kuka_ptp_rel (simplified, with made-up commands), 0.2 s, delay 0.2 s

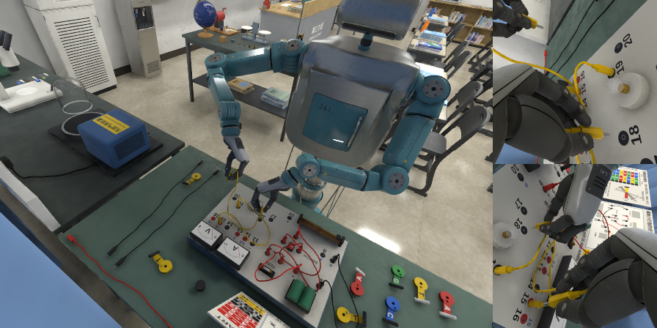R joints 64 62 -75 113 67 -40 -32, 492 -219 188, 44 -11 -89, 25 97 0, 4, tips 13 35 125, 24 54 127, 7 54 125. L joints 44 6 -64 88 18 -58 -3, 492 -78 103, 37 9 -92, -43 90 -8, 5, tips 15 -37 125, 24 -58 125, 6 -56 125. Torso joints 378. Base. Camera 986 91 793, -65 -33 -68, -52 85 8

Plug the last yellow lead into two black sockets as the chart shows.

R: GRIP(0.0)
L: PTP_REL {A1 -0.04, A2 -0.14, A3 -0.04, A4 -0.36, A5 -0.08, A6 0.25, A7 -0.03}
L: GRIP(0.0)
